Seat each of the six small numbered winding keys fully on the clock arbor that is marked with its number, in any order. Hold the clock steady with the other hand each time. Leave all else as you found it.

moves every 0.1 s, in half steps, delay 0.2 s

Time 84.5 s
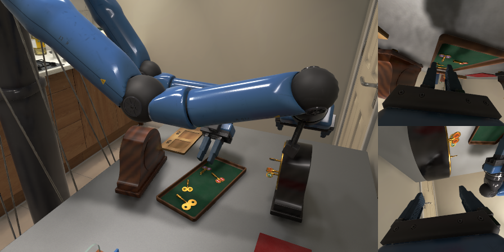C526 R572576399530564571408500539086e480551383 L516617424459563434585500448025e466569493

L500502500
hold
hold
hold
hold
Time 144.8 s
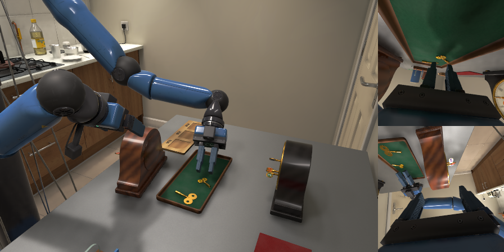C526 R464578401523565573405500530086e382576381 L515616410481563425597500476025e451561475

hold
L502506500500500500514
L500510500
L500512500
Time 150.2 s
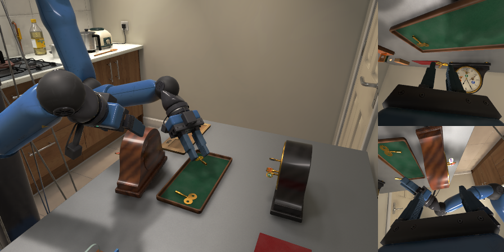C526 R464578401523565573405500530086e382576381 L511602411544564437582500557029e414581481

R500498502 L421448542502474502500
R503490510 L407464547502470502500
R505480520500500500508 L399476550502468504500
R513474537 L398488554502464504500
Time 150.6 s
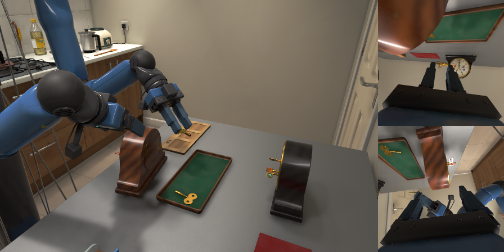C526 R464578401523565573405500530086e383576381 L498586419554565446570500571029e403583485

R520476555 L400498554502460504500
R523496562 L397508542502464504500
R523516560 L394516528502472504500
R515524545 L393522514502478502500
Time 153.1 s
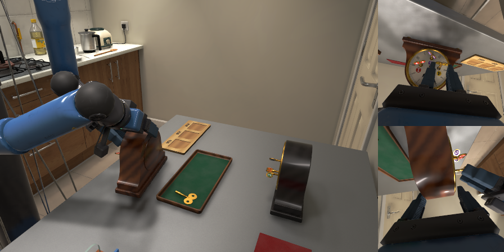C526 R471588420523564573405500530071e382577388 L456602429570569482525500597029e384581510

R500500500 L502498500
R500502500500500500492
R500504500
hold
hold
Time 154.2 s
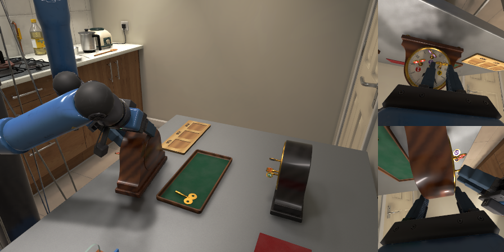C526 R471588420523565573405500530065e382577388 L458602428570569482525500597029e384582509

L508500497
hold
hold
hold
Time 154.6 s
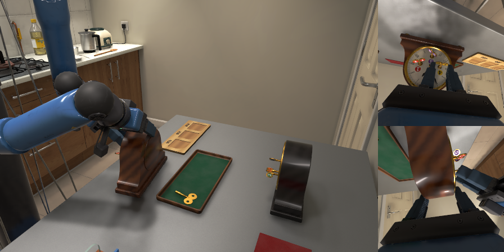C526 R471588420523565573405500530065e382577388 L459602428570569483525499597029e384582508

L502500500
L506502498
L508502497
L508500497
L510500497
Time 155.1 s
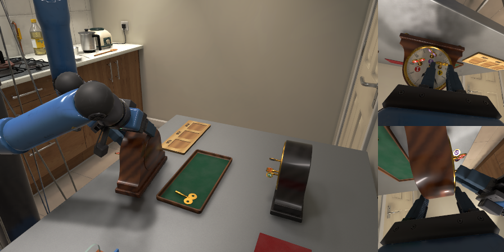C526 R471588420523565573405500530065e382577388 L460602428570569483525499597029e384582507

L512500497
L510498497
L508498497
hold
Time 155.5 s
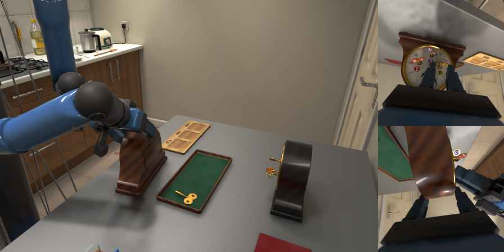C526 R471588420523565573405500530065e382577388 L461602427570569482525499597029e384582506

hold
L504500498500500498510
L504500498500500498508
hold
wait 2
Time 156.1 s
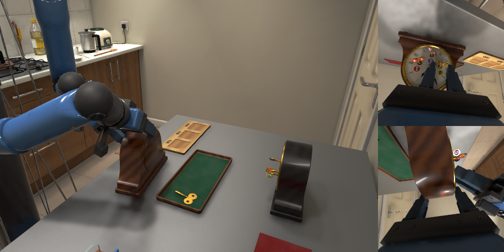C526 R471588420524565573405500531065e382577388 L461602427570569483525499597029e385582505

hold
R500504500500498502521
L494500502
L484500505
L465498511
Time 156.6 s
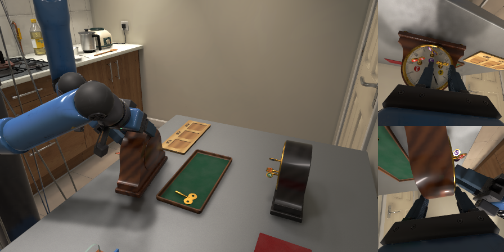C526 R471588419523565573405500530065e382577388 L462602427570569482525499597037e385582505

L445496516500500500540
L429488521500498500540
R498496500 L426480524500500500540
R498488500 L437480519500500500540
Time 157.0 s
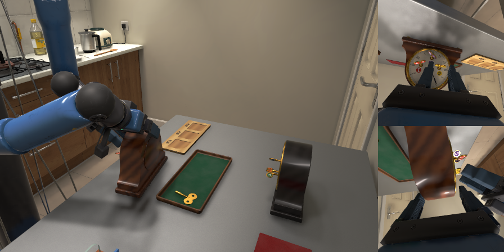C526 R471589419523565573405500530086e382577388 L454602429570569483525499597037e384581511

R498476500 L457484511500500500540
R498458500 L478490504500500500532
R494442498500500500508
R476440496
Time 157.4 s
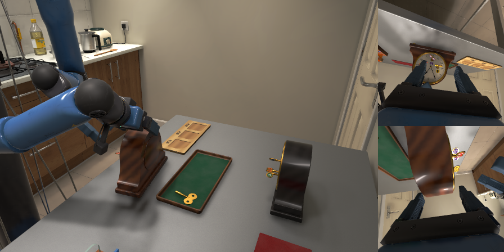C526 R470586420522565573405500530086e383576388 L441598433571568482525499597076e388579520

R459444493
R457460493
R464476495
R480490498
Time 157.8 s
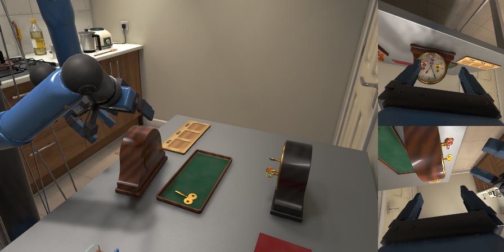C526 R466574419523565573405500530094e384576387 L440597433571569483525499597094e389579520

hold
hold
hold
hold
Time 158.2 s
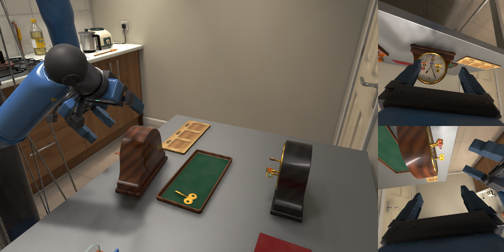C526 R461570418523565573405500530094e382577387 L440597433571569483525499597094e389579520

hold
hold
hold
hold
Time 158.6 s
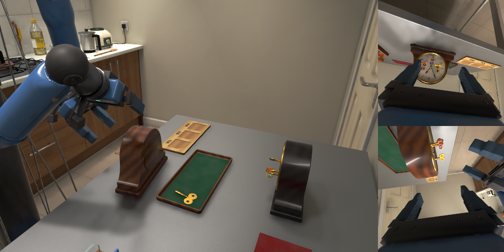C526 R461571418522565573405500530094e382577387 L440597433571569483525499597094e389579520

hold
hold
hold
hold
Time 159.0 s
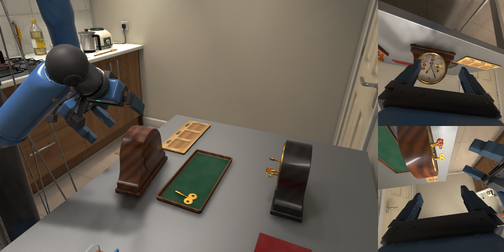C526 R461571418522565573405500530094e382577387 L440597433571569483525499597094e389579520

hold
hold
hold
hold
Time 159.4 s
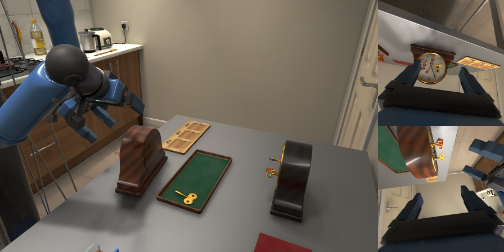C526 R461571418522565573405500530094e382577387 L440597433571569483525499597094e389579520

done
